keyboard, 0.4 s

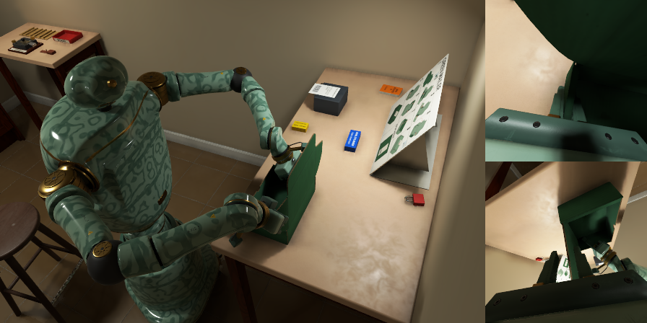R -1 804 604, 40 77 50, -77 -2 64, 30. L 96 960 850, 47 84 -25, -47 0 -88, 9. Base. Camera 983, -8 69 71, 99 12 0

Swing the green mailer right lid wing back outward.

R> a38 r35 s26 k7 q9 l1 L> x2
